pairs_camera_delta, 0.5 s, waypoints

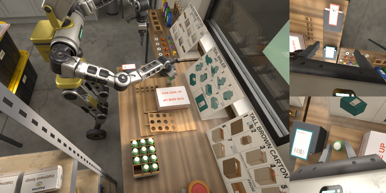R 191 -151 1117, 39 25 89, 55 71 -44, 41. L -22 -388 1036, -4 55 84, -8 -84 54, 110. Base. Camera 948, 4 -55 -84

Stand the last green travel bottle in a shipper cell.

R: position x=+0 y=+0 z=+1 rotation rx=-0.2 ry=-0.6 rz=-0.2 grip=-26 | base forward=+0 left=+0 turn_left=+0.0
